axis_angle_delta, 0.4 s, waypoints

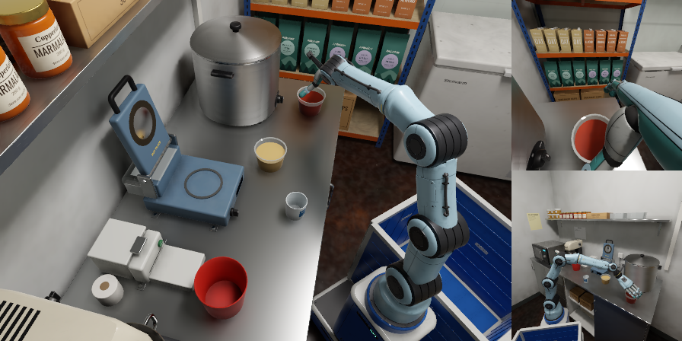R 100 -745 132, 19 -48 -85, -93 -36 0, 114, tips 17 -44 125, 25 154 125, 5 155 126, -15 156 122, -37 150 98. Camera 896 151 995, -33 -56 -76, -86 51 0

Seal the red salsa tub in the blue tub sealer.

position: -0.2 -0.8 -2.9; thumb: 0.0 0.9 0.9; index: 0.0 -0.9 0.9; middle: 0.0 -0.9 0.9; ring: 0.0 -1.0 0.9; little: 0.3 -0.8 0.9
